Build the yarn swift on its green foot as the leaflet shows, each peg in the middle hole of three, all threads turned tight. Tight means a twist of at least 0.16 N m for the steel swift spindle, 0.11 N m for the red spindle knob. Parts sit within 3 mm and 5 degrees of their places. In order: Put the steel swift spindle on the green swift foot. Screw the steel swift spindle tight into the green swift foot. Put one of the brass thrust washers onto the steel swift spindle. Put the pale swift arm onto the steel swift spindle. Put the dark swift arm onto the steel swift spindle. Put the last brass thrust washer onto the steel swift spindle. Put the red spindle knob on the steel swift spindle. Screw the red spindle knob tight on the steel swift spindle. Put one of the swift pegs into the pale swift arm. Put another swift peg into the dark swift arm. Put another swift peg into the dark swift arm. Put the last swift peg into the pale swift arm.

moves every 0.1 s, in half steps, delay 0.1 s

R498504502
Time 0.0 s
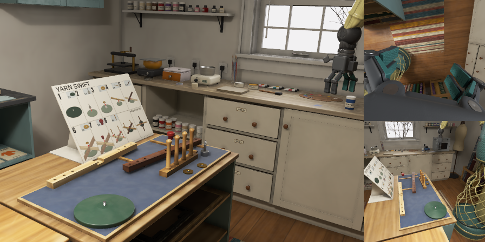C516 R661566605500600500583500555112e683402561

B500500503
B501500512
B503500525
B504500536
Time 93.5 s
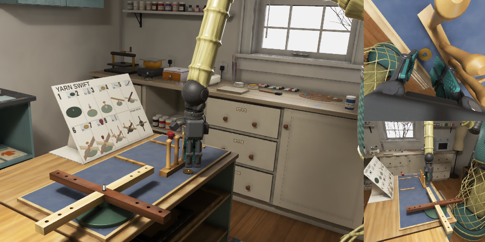C516 R511614529500600500487500599043e546446559

R498502502
hold
hold
hold
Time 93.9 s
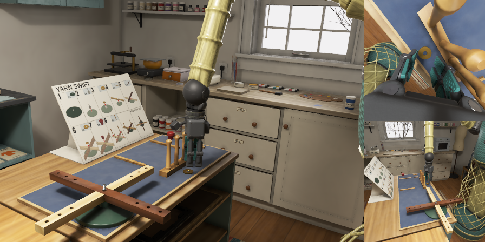C516 R511614529500600500487500599043e546445558

hold
hold
hold
hold
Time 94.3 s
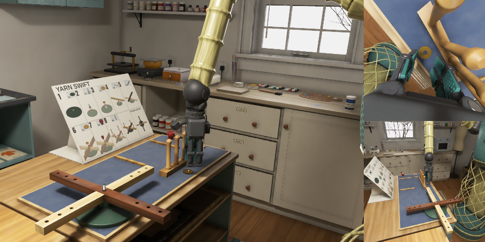C516 R512614529500600500487500599043e545446558

hold
hold
hold
hold
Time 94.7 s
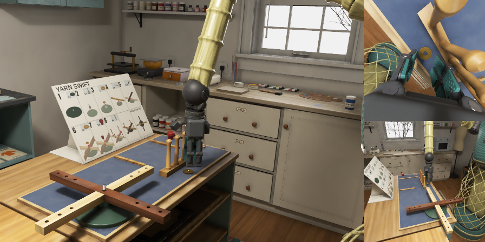C516 R511614529500600500487500599043e544447557

R496504502
R496504502
hold
hold
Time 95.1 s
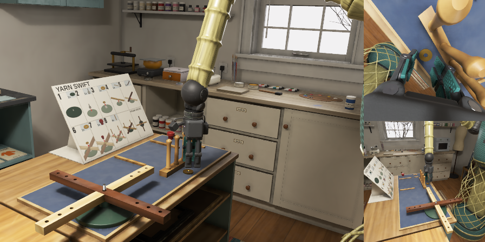C516 R510614528501600500487500599043e544447557

hold
hold
R498504504
hold
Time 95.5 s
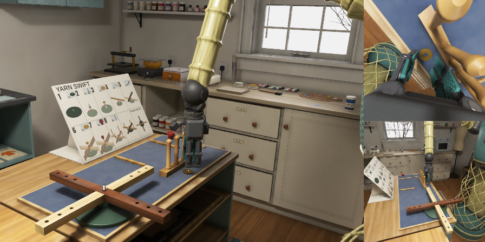C516 R511614528500600500487500599043e545446557

hold
hold
hold
hold
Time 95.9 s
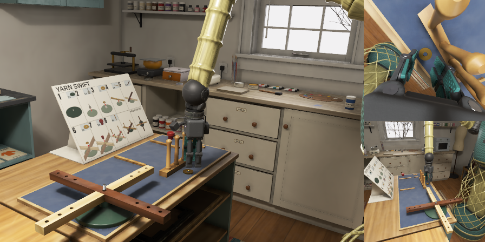C516 R511614529500600500487500599043e544447557

hold
hold
hold
hold
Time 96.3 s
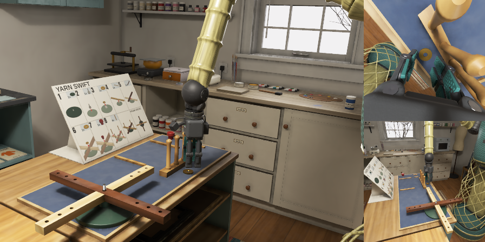C516 R511614529500600500487500599043e544447557

hold
hold
hold
hold
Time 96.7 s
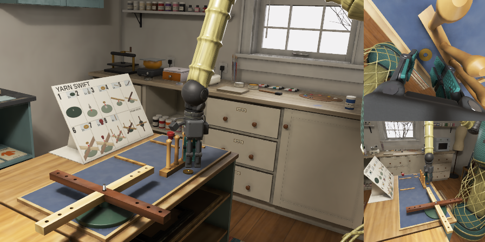C516 R511614528500600500487500599043e544447557

R500504506
hold
hold
hold
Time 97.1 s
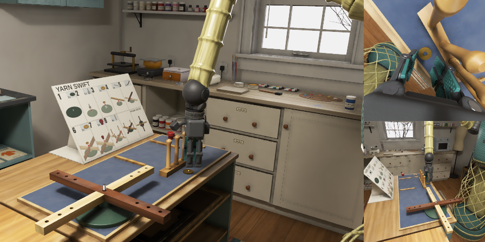C516 R511614529500600500487500599043e544447557

R498520502500498500497e491490479
R500536502e481502473
R498538502500500500500e478504467
R494530502e480498465
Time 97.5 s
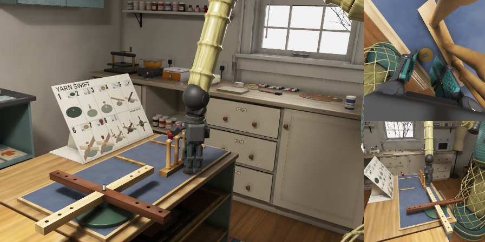C516 R512619529500600500486500599040e543450556

R496520502e488490471
hold
hold
R496504502500500500485
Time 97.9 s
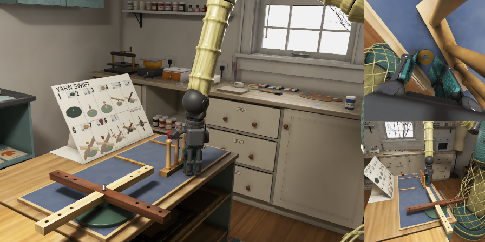C516 R511622529500600500486500599040e541453555

hold
hold
hold
hold
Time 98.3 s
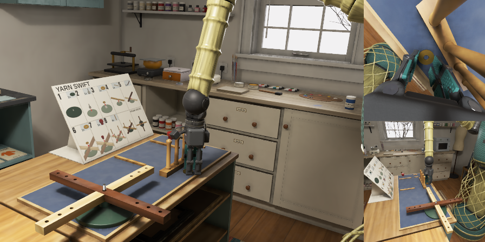C516 R511622529500600500486500599034e540452554

hold
R496488502
R496466502
R496434502
R498408502e559414521
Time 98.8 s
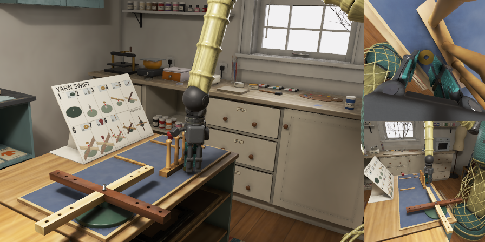C516 R511619529500600500486500599034e542449555

R498392500e574408530
R492392496e575412524
R475406477e554430503
R455426449e523450481
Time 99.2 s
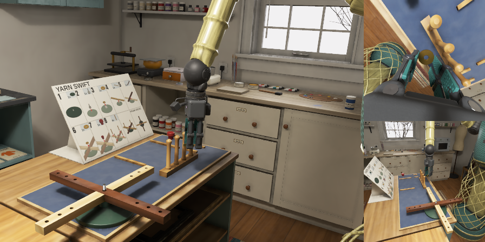C516 R511595528499600500486500599034e556433562

R434454426e490470459
R421478411e469486446
R417496407e457498438
R421504409e456506433
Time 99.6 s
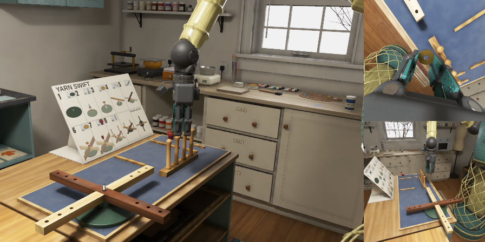C516 R498582513501600500486500599034e553430555

R425512412e454512431
R429518416e452518429
R430520418e450524427
R430524418e448534423
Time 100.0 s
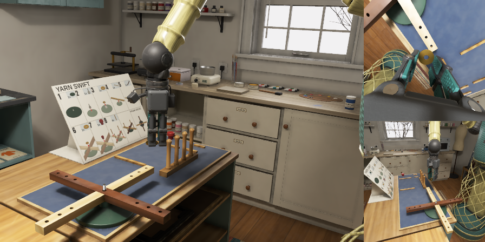C516 R480585492501600501486499599034e541436542

R434528422e447542417
R438532426e445552411
R442534431e447558411
R446538435e453558413
